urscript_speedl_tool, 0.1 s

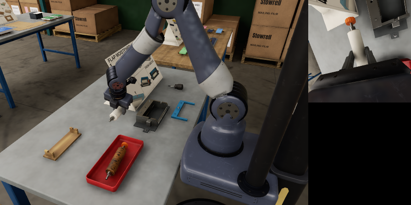R -148 581 843, -6 92 40, 91 22 -36, 35. Base. Camera 684, 1 54 84, 100 -1 0

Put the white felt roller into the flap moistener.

speedl(in_tool([0.182, 0.143, 0.021, -0.09, 0.00, -0.04]), a=5)
rq_move(255)
set_base([0.000, 0.000, 0.00])
